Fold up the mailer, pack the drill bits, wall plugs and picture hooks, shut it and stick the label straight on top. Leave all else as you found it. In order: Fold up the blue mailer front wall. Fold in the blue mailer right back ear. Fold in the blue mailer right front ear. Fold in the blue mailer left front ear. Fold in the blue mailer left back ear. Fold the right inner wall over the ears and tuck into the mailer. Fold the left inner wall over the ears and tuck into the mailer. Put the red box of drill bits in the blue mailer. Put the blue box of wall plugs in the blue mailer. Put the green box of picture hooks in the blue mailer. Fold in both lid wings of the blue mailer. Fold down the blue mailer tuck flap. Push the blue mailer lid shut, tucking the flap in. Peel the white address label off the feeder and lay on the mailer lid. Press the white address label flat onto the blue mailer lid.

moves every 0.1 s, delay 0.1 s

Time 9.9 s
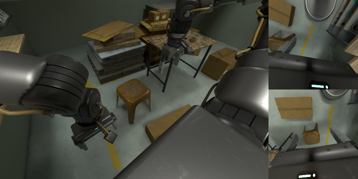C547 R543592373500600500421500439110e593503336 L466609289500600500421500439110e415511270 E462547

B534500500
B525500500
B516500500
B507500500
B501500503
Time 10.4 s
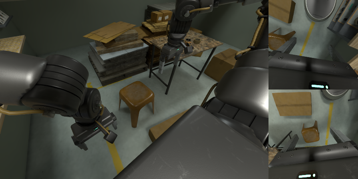C547 R543592373500600500421500439110e592503337 L466609288500600500421500439110e413511272 E462547

B500500509
B500500517
B500500525
R497501501 B500500533
R497500500 B500500539
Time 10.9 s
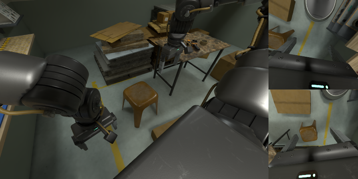C547 R543592373500600500421500439110e592503337 L465609289500600500421500439110e413511274 E462547

B500500545
B500500551
L499500499 B500500556
B500500561
B500500567
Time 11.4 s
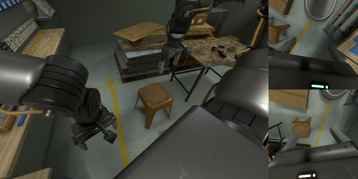C547 R543592373500600500421500439110e594503336 L465609289500600500421500439110e414511275 E462547

R498499500 B500500571
B500500574
B500500577
L500499499 B500500580
B500500582
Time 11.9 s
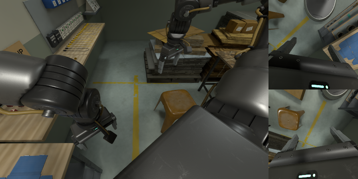C547 R543592373500600500421500439110e594502336 L465609289500600500421500439110e414511276 E462547

R499500499 B500500582
B500500584
B500500582
B500500581
L500500499 B500500581
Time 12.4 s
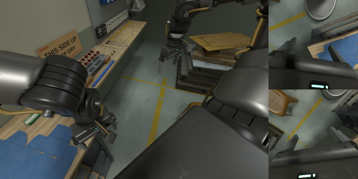C547 R542592373500600500421500439110e595502336 L465609288500600500421500439110e414511276 E462547

B500500577
B500500575
B500500572
B500500567
B500500562
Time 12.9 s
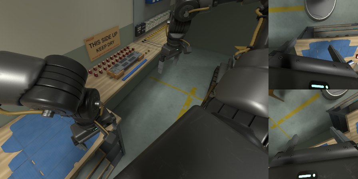C547 R542592373500600500421500439110e594502336 L465609288500600500421500439110e414511275 E462547

B500500557
B500500552
R501500500 B500500546
L501500500 B500500539
R502500499 B500500533
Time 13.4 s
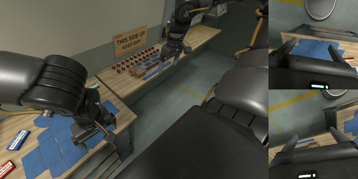C547 R543592373500600500421500439110e593502337 L465609288500600500421500439110e413511274 E462547

B500500526
B500500518
B500500511
R501499500
hold
